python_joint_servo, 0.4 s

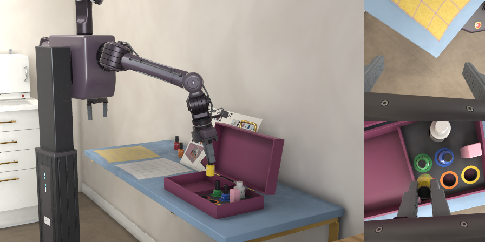R joints 84 135 -104 90 -58 9 71, 102 -701 169, 23 -10 -97, -42 -91 0, 16. L joints 114 75 -129 139 -75 -8 76, 296 269 182, 0 0 -100, -96 -27 0, 110. Torso joints 814. Base. Camera -1158 -1817 607, 70 70 -18, 71 -71 0
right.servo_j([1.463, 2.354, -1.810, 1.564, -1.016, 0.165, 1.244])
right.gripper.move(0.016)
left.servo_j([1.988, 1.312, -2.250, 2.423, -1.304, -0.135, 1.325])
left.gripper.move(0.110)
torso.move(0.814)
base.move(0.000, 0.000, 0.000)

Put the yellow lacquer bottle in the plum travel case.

right.servo_j([1.502, 2.197, -1.935, 1.140, -0.954, 0.321, 1.164])
right.gripper.move(0.001)
left.servo_j([1.992, 1.313, -2.247, 2.425, -1.309, -0.131, 1.327])
torso.move(0.812)
